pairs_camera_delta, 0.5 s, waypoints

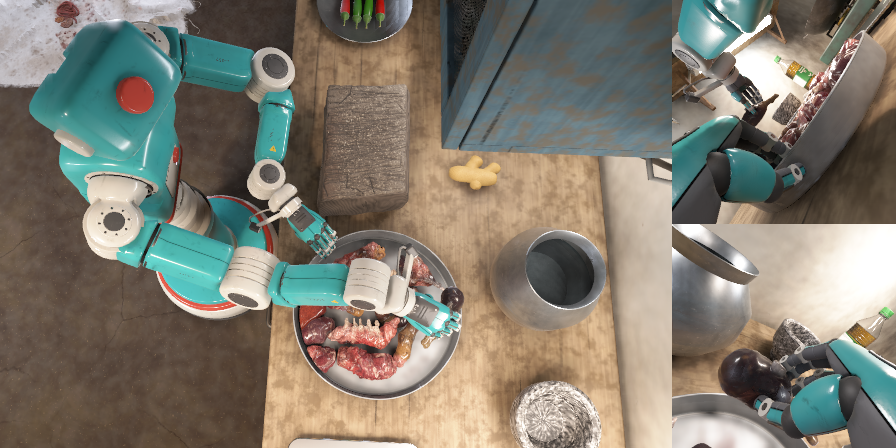R 170 136 833, 43 15 89, 75 48 -45, 19, tips 11 17 82, 14 47 83, 2 47 83, -9 43 81, -18 42 72. L -26 51 959, 45 65 61, -50 -38 78, 0, tips 10 -26 81, 12 -37 84, 3 -36 83, -7 -39 79, -19 -40 72. Camera 1763, -1 -27 -96

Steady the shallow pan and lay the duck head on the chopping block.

R: position x=-29 y=-71 z=-7 rotation rx=-1.1 ry=-8.8 rz=-20.0 grip=-15 thumb thumb_x=+0 thumb_y=+14 thumb_z=-4 index index_x=+0 index_y=-9 index_z=-2 middle middle_x=+1 middle_y=-3 middle_z=-1 ring ring_x=+1 ring_y=-1 ring_z=-1 little little_x=+0 little_y=+0 little_z=+0 | L: position x=+0 y=-1 z=+1 rotation rx=-0.2 ry=-0.2 rz=-0.1 grip=-1 thumb thumb_x=+2 thumb_y=-12 thumb_z=-5 index index_x=+0 index_y=+11 index_z=-4 middle middle_x=+0 middle_y=+4 middle_z=-2 ring ring_x=-1 ring_y=+1 ring_z=-1 little little_x=+0 little_y=+4 little_z=-1
